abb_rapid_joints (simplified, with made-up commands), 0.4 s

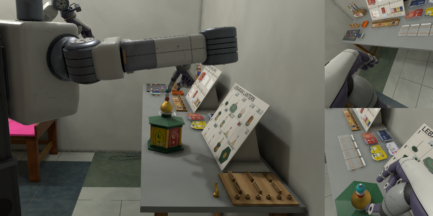R joints 103 48 -105 105 75 -45 75, 599 -115 264, -4 45 -89, 100 0 -5, 31, tips 15 16 126, 16 79 127, 6 44 88, -10 40 66, -22 39 59. L joints 64 64 -23 112 70 -104 31, 503 368 404, 0 0 -100, -100 0 0, 96, tips 15 12 123, 21 -106 124, 4 -106 125, -13 -107 122, -28 -104 102. Torso joints 694. Base. Camera -420 -868 528, 75 60 -27, 63 -77 4
T_ROB_R: MoveAbsJ [102.8,48.2,-105.0,105.1,75.2,-45.1,75.3], v10, fine, tool0;
T_ROB_R: g_MoveTo 31.0;
T_ROB_R: Set_thumb [14.8,15.7,126.0];
T_ROB_R: Set_index [16.0,79.3,127.0];
T_ROB_R: Set_middle [6.3,44.2,88.2];
T_ROB_R: Set_ring [-9.8,40.0,65.7];
T_ROB_R: Set_little [-21.7,38.7,59.1];
T_ROB_L: MoveAbsJ [64.4,63.8,-23.4,111.8,70.4,-104.2,30.8], v10, fine, tool0;
T_ROB_L: g_MoveTo 96.0;
T_ROB_L: Set_thumb [15.0,12.0,123.1];
T_ROB_L: Set_index [21.1,-105.6,124.2];
T_ROB_L: Set_middle [4.0,-106.2,125.3];
T_ROB_L: Set_ring [-12.6,-106.9,121.5];
T_ROB_L: Set_little [-28.1,-104.4,102.2];
Set_torso [693.7];
Set_base [0.0,0.0,0.0];

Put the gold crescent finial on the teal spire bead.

T_ROB_R: g_MoveTo 96.0;
T_ROB_R: Set_thumb [14.8,-12.7,123.6];
T_ROB_R: Set_index [23.6,105.4,123.9];
T_ROB_R: Set_middle [6.0,103.8,124.8];
T_ROB_R: Set_ring [-9.9,40.4,65.9];
T_ROB_R: Set_little [-21.5,38.8,59.2];
